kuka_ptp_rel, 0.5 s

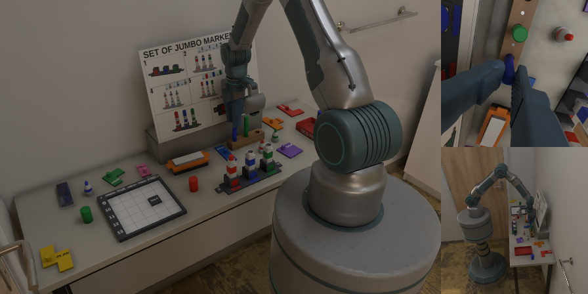R joints 21 43 102 -1 34 -99, 546 -199 107, -1 0 -100, -98 21 0, 14. Torso joints 251. Base. Camera -233 610 784, 60 -56 -57, -70 -72 -2

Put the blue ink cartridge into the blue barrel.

PTP_REL {A1 -0.68, A2 -10.46, A3 6.56, A4 0.03, A5 3.88, A6 0.64}
GRIP(10.3)
